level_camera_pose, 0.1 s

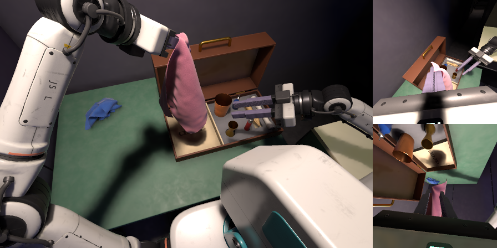R 163 505 369, -86 47 22, -25 0 -97, 32. L -19 286 407, 49 64 59, 77 0 -63, 2. Base. Camera 1584, 0 85 53, 100 1 0
R541626342414547522475500403032 L495572352549564559577500437002 B500500500

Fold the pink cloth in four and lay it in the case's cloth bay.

R541626342414547522475500403033 L495572352549564560577500437000
